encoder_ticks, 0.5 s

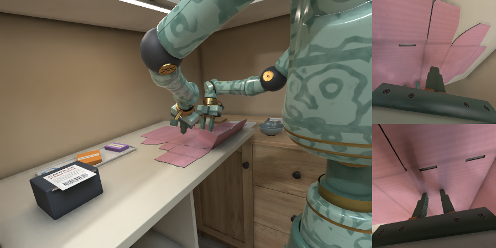R joints 39 -11 16 56 147 116 40, 522 -132 878, -3 40 -91, -100 -9 0, 30. L joints 69 12 -101 69 58 -45 0, 559 -18 910, 47 -34 -81, 88 7 48, 0. Torso joints 447. Base. Camera 2 574 1145, 65 -72 -25, -75 -65 -10
2494,1925,2228,2685,3720,3368,2509,30,2832,2180,899,2837,2709,1538,2049,0,447,0,0,2048

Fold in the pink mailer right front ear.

2496,1922,2237,2662,3725,3343,2514,30,2882,2003,921,2676,3141,1135,2055,69,446,0,0,2048
